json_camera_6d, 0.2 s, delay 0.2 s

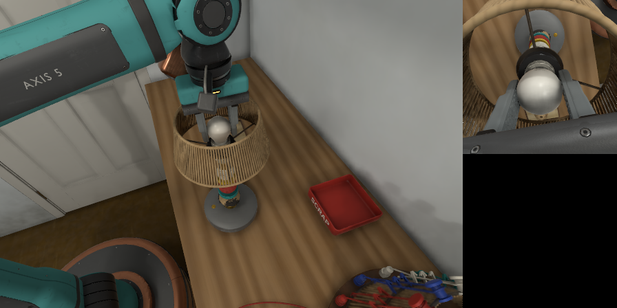R -24 -44 474, 7 65 76, -97 24 -11, 45. Camera 1441, -7 -65 -76
{"arm": {"position": [-0.024, -0.044, 0.474], "rotation": [0.252, 0.726, -0.640, -0.965, 0.237, -0.111], "gripper": 0.045}}

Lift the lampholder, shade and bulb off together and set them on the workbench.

{"arm": {"position": [-0.010, -0.083, 0.472], "rotation": [0.244, 0.728, -0.640, -0.967, 0.231, -0.105], "gripper": 0.041}}
